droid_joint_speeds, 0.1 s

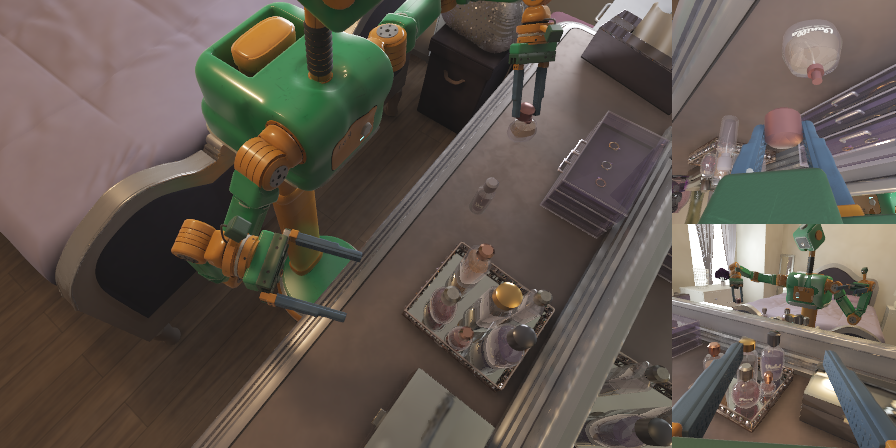R joints 2 36 76 141 -78 88 -4, 319 -263 1269, 91 40 -7, 40 -91 -1, 80. L joints 97 99 -80 96 -60 79 -45, 353 332 1136, 46 -45 -76, 69 72 -2, 34. Torso joints 892. Camera 427 -408 1818, -29 34 -89, 78 63 -1

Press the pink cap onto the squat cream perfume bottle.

[0.00, 0.00, 0.01, -0.01, 0.01, 0.01, -0.01, 0.00, -0.09, -0.03, -0.07, -0.29, -0.02, -0.09, -0.21, 1.00, 0.000]
